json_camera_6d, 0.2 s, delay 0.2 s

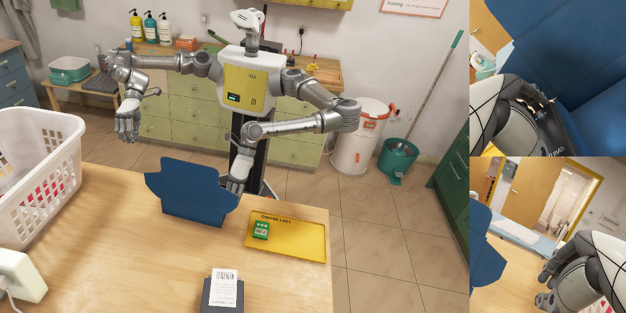R -377 -67 1116, 3 97 26, -21 26 -94, 14, tips 16 36 134, 25 65 135, 6 66 136, -11 66 131. L -6 129 1126, -11 77 63, 26 -59 76, 97, tips 9 7 134, 25 -106 135, 7 -106 135, -11 -107 132. Base. Camera 927, 7 -78 -63
{"right": {"position": [-0.377, -0.067, 1.116], "rotation": [0.977, 0.024, -0.212, -0.211, 0.256, -0.943], "gripper": 0.014, "thumb": [0.016, 0.036, 0.134], "index": [0.025, 0.065, 0.135], "middle": [0.006, 0.066, 0.136], "ring": [-0.011, 0.066, 0.131]}, "left": {"position": [-0.006, 0.129, 1.126], "rotation": [-0.958, -0.249, 0.139, 0.264, -0.589, 0.764], "gripper": 0.097, "thumb": [0.009, 0.007, 0.134], "index": [0.025, -0.106, 0.135], "middle": [0.007, -0.106, 0.135], "ring": [-0.011, -0.107, 0.132]}, "base": [0.000, 0.000, 0.000]}

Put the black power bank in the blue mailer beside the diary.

{"right": {"position": [-0.377, -0.068, 1.116], "rotation": [0.977, 0.022, -0.212, -0.211, 0.256, -0.943], "gripper": 0.014, "thumb": [0.016, 0.036, 0.134], "index": [0.025, 0.066, 0.136], "middle": [0.006, 0.066, 0.136], "ring": [-0.011, 0.066, 0.131]}, "left": {"position": [-0.103, 0.111, 1.142], "rotation": [-0.958, -0.252, 0.139, 0.265, -0.587, 0.765], "gripper": 0.082, "thumb": [0.010, -0.013, 0.137], "index": [0.024, -0.094, 0.136], "middle": [0.006, -0.099, 0.135], "ring": [-0.011, -0.106, 0.132]}, "base": [0.000, 0.000, 0.000]}
